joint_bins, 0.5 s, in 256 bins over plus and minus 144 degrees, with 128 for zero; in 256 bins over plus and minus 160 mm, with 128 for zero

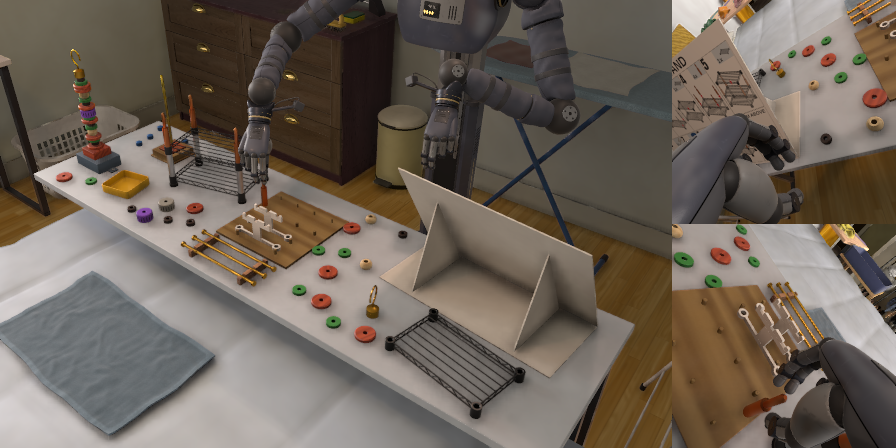R joints 32 45 -44 83 51 -48 4, 592 -286 101, -1 0 -100, 93 36 0, 28, tips 15 25 124, 23 68 125, 6 68 125, -10 40 66, -21 39 60. L joints 19 29 -49 129 1 -100 63, 420 120 176, 0 0 -100, -99 -17 0, 28, tips 15 -25 124, 24 -68 125, 6 -68 125, -10 -40 66, -21 -39 60. Torso joints 815. Base. Camera 1816 621 982, -72 -40 -57, -49 87 0

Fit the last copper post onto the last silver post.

127 126 127 124 128 132 125 75 128 128 128 128 128 128 128 128 128 128 128 128 128 128 128 128 128 128 128 128 128 128 74 128 128 128 128 128 128 128 128 128 128 128 128 128 128 128 128 128 128 128
